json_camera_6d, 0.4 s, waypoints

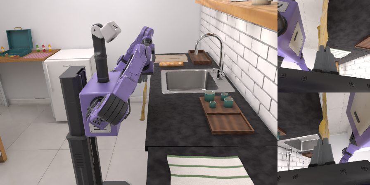R 31 -72 1257, 9 45 89, -100 2 9, 2. L 51 -180 1513, -1 95 -30, 100 -2 -9, 2. Base. Camera 680, -5 -92 -38
{"right": {"position": [0.031, -0.072, 1.257], "rotation": [-0.019, 0.891, -0.454, -0.996, 0.023, 0.086], "gripper": 0.002}, "left": {"position": [0.051, -0.180, 1.513], "rotation": [0.091, 0.296, 0.951, 0.996, -0.021, -0.088], "gripper": 0.002}, "base": [0.000, 0.000, 0.000]}

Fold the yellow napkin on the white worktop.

{"right": {"position": [0.139, -0.040, 1.260], "rotation": [-0.021, 0.889, -0.457, -0.997, 0.018, 0.080], "gripper": 0.000}, "left": {"position": [0.160, -0.149, 1.519], "rotation": [0.094, 0.301, 0.949, 0.996, -0.022, -0.091], "gripper": 0.000}, "base": [0.000, 0.000, 0.001]}
